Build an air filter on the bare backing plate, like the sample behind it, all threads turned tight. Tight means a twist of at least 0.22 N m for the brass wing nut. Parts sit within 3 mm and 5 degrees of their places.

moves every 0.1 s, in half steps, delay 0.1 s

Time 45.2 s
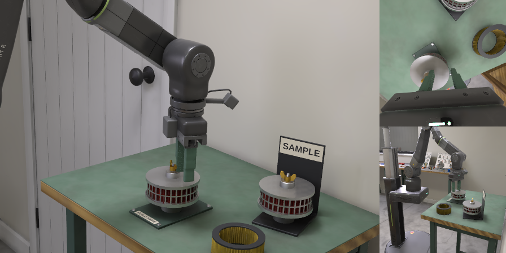C519 R503624531500600500531501405042e439505502

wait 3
R496498500
hold
hold
R484498494500484500500
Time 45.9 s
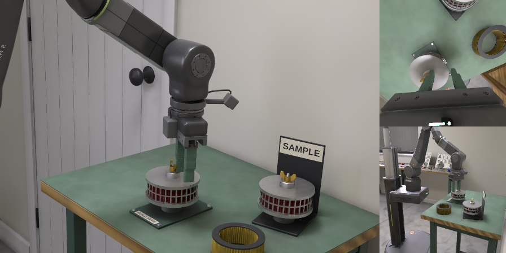C519 R503624531500600500532500405041e439505502

R470498489500470500500
R464498493500464500500
R470498503500464500500
R482500520500464500500
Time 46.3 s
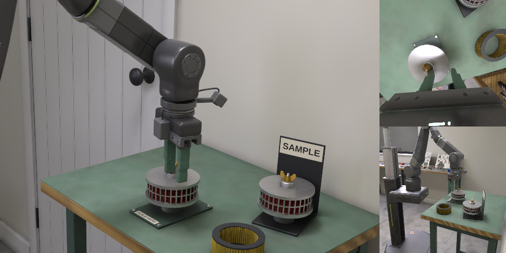C519 R498624530500600500551500414041e436504500

R491500530500464500500
R505500536500464500500
R519500538500464500500
R529500535502464500500
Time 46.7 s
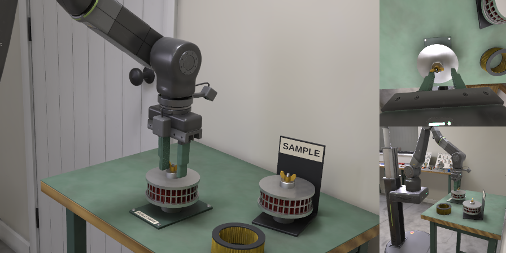C519 R498624536500600500572500430041e435504503

R535498529502466500500
R536498513500466500500
R530498499500464498500
R520500482500464498500
